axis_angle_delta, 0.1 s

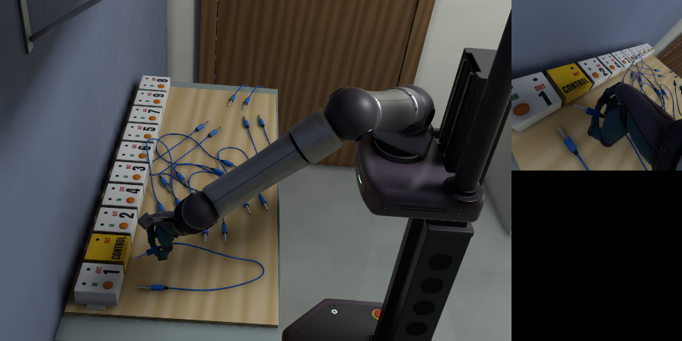R 616 245 68, 19 10 -98, 48 -88 0, 4, tips 18 32 107, 19 56 108, 7 44 66, -10 41 59, -21 41 54. Base. Camera 439 1262 1111, -2 -79 -61, -100 -3 7

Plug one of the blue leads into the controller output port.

position: 0.9 -0.4 1.5; rotation: -0.26 0.36 0.90 18.4; gripper: 0.1; thumb: 0.0 0.1 -0.1; index: 0.0 -0.3 -0.2; middle: 0.0 0.0 0.0; ring: 0.0 0.0 0.0; little: 0.0 0.0 0.0
base: 0.0 0.0 0.0
